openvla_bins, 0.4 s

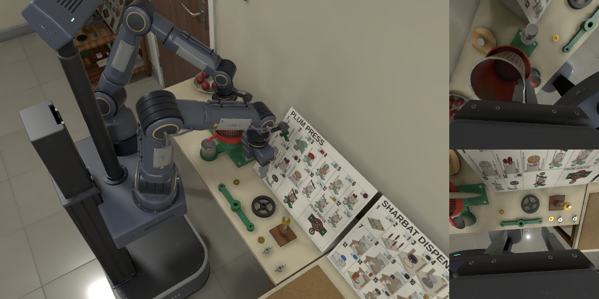R 101 52 1239, 1 63 78, 52 66 -54, 74. L 2 -111 1436, 1 63 78, -48 68 -55, 4. Base. Camera 1236, -1 -63 -78

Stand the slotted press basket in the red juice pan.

128 128 128 128 128 128 172 128 130 129 128 127 128 69 128 128 128
